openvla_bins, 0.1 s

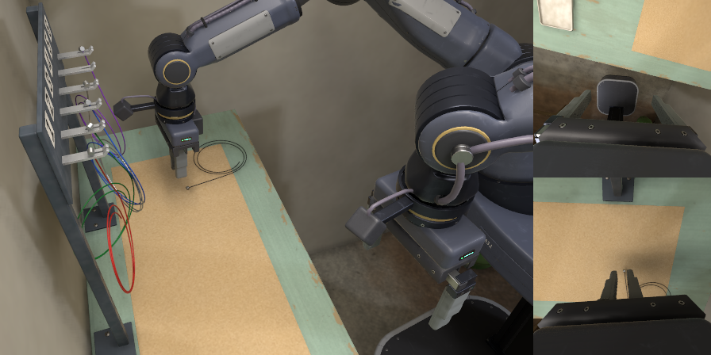R -167 -19 889, -8 74 66, -44 -62 65, 17. L 159 114 540, 0 72 69, -46 -61 64, 110. Camera 671, 0 -72 -69

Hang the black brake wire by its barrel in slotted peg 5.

129 132 133 130 131 124 39 128 128 128 128 128 128 255
